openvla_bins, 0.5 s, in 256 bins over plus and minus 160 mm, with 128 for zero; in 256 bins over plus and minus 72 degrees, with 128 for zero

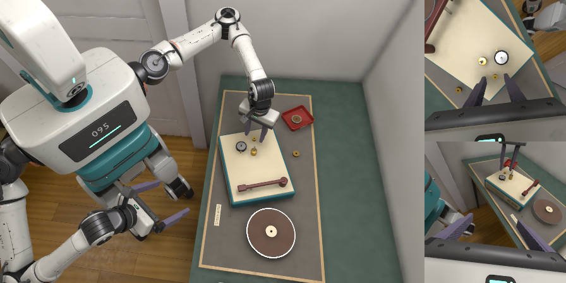R -134 179 828, 53 -10 84, 72 58 -38, 128. L 164 -24 996, 5 50 86, -84 -44 31, 51. Base. Camera 963, -6 -50 -86

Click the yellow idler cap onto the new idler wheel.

128 128 128 128 128 128 255 129 134 140 128 128 128 54 128 128 128
